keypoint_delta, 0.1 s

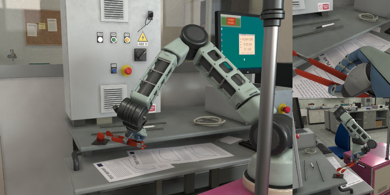R -69 337 1055, -44 82 37, 65 1 76, 25, tips 13 19 105, 20 57 106, 5 55 106, -8 35 51, -18 34 46. Camera 1099, 0 16 99, 100 0 0

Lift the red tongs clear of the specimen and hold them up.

R520471480510500513491500490t501507499i499495499m500497499r500500500l500501500
